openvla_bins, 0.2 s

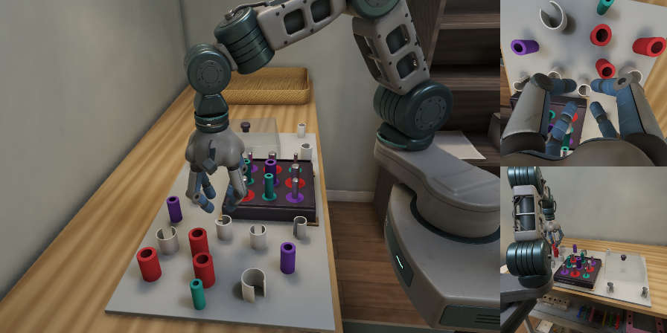R -60 64 677, 4 85 53, -72 -34 60, 39, tips 0 -29 157, 29 0 158, 0 29 157, -29 0 157. Base. Camera 552, -4 -85 -52

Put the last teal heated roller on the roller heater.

119 151 102 127 131 129 62 128 128 128 128 128 128 128 128 128 128 128 128 128 128 128
